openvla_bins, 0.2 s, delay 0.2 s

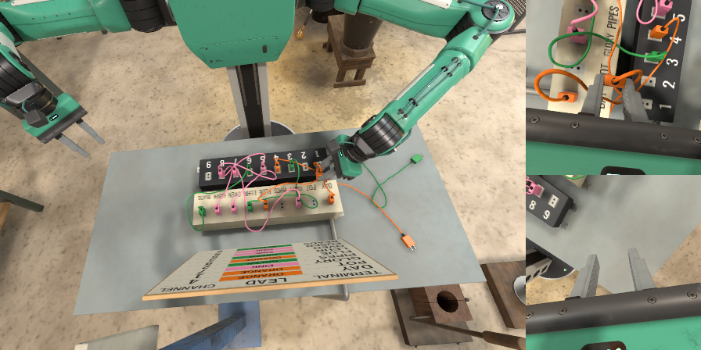R -440 -75 621, 27 56 78, -65 70 -28, 38. L 175 -7 717, -45 41 79, -7 -90 43, 24. Camera 818, -7 -44 -90

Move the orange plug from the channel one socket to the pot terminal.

128 128 128 128 128 128 88 130 146 131 128 128 128 0
